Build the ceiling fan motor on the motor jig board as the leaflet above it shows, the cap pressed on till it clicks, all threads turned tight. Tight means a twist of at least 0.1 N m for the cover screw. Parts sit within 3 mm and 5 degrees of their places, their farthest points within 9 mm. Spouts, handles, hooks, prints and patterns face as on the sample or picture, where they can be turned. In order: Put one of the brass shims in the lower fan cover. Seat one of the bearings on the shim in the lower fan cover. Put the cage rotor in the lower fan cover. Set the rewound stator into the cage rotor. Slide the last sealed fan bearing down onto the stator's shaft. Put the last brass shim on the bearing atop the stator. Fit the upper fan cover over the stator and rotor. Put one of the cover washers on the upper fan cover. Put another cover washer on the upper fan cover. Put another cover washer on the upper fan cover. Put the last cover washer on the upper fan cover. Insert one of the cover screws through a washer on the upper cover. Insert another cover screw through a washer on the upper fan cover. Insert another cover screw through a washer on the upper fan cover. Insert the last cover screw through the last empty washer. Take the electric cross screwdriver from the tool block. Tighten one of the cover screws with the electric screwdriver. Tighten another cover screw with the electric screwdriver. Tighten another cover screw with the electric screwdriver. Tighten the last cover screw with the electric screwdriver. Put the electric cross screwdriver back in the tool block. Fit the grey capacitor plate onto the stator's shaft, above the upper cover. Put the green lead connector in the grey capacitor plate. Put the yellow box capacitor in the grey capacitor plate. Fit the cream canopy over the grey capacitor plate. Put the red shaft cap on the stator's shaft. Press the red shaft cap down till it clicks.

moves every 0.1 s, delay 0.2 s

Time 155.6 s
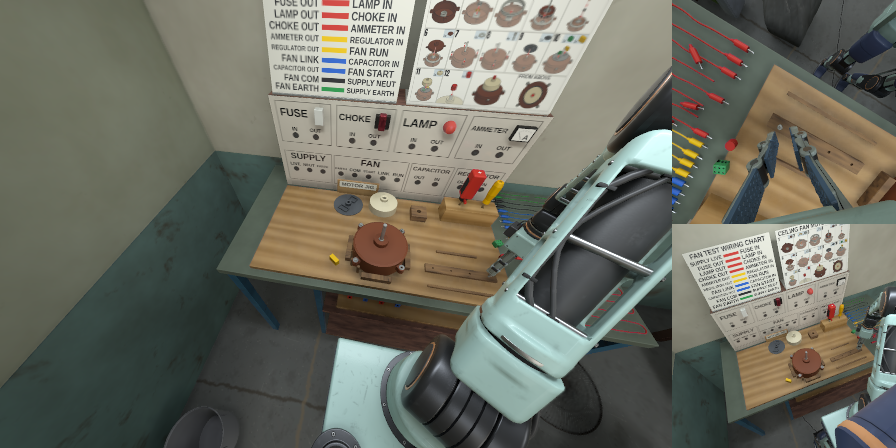C552 R627659333500600500418500443023e579523296

hold
hold
hold
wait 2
R501505501
R502510501501500500500
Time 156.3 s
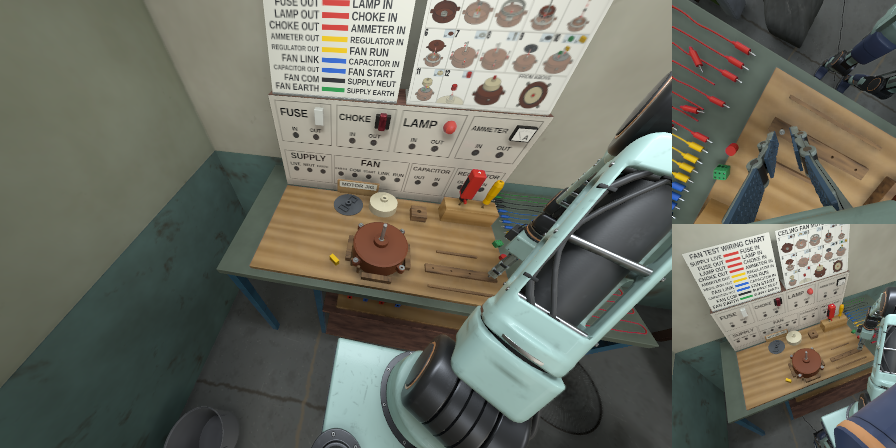C552 R628660332500600499417500444023e581524297

R502514501
R501514500
R501511501
R500509500
R500505500
